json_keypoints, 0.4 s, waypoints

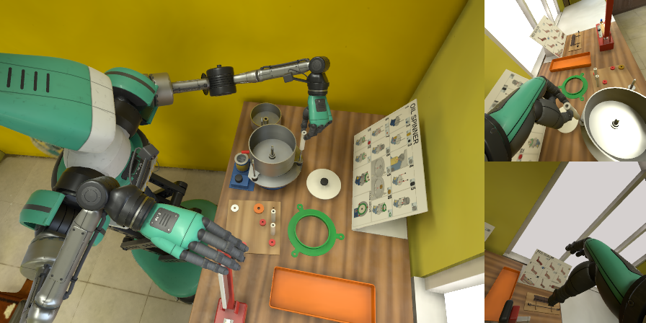R 452 -219 571, 49 -9 -87, 85 -15 50, 96, tips 15 -12 123, 21 106 124, 4 106 125, -13 107 122, -28 104 102. L 585 254 285, -23 -13 -96, -45 89 -1, 3, tips 15 -34 124, 16 -59 125, 7 -45 62, -10 -42 56, -22 -41 51. Base. Camera 574 -343 1129, -18 47 -86, 97 22 -8
{"right": {"points": [393.0, -207.9, 675.0, 402.6, -210.0, 542.1, 501.6, -227.3, 600.1], "thumb": [15.0, -12.0, 123.1], "index": [21.1, 105.7, 124.2], "middle": [4.0, 106.3, 125.3], "ring": [-12.5, 106.7, 121.6], "little": [-28.1, 104.4, 102.2]}, "left": {"points": [612.2, 269.7, 400.5, 579.5, 264.6, 284.6, 589.9, 244.0, 284.9], "thumb": [15.4, -34.0, 124.1], "index": [15.9, -59.1, 125.0], "middle": [6.8, -45.1, 62.5], "ring": [-10.4, -42.1, 56.2], "little": [-21.8, -41.2, 51.2]}, "base": [0.0, 0.0, 0.000]}

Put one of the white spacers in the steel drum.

{"right": {"points": [393.1, -207.9, 674.9, 402.7, -210.1, 542.0, 501.6, -227.3, 600.0]}, "left": {"points": [614.2, 266.8, 357.5, 581.4, 262.0, 241.8, 590.6, 243.7, 241.7], "thumb": [16.2, -44.4, 120.9], "index": [17.0, -49.1, 122.0], "middle": [6.7, -45.2, 62.4], "ring": [-10.1, -42.0, 56.2], "little": [-21.2, -40.5, 51.1]}, "base": [0.0, 0.1, 0.000]}
